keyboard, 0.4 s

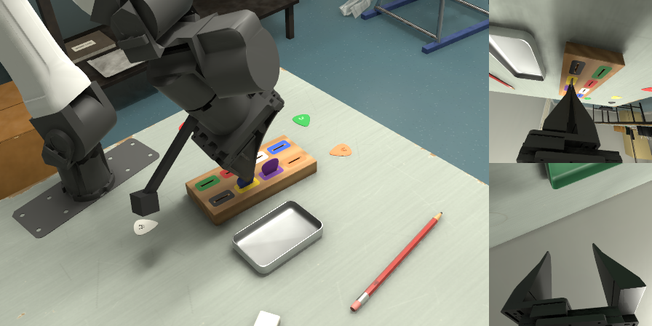R -443 377 -88, 76 33 -56, 64 -21 74, 75. L -37 451 501, 45 84 31, -55 -1 83, 0. Camera 490, -5 65 75, 100 8 0

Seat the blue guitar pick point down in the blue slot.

L> d3 r23 w6 x1
